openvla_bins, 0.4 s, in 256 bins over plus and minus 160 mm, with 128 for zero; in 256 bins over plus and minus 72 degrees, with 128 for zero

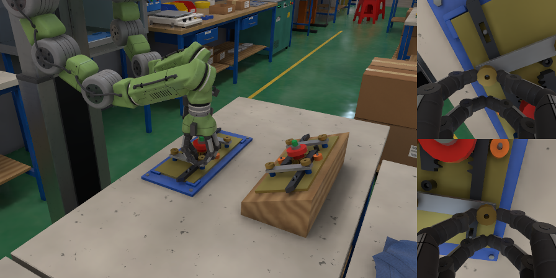R -25 61 1074, 0 89 45, 94 15 -30, 18, tips 19 -17 147, 18 18 146, -18 6 143, -18 -5 143. L -39 -27 1248, 0 89 45, 58 37 -72, 18, tips 18 17 146, 18 -17 146, -18 -5 142, -18 5 143. Base. Camera 598, 0 -89 -45

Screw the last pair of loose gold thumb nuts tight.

123 126 132 128 169 149 45 128 116 132 128 143 133 128 137 132 128 119 132 126 125 134 128 170 149 45 128 142 133 128 109 136 128 117 133 128 139 133 128 128 128
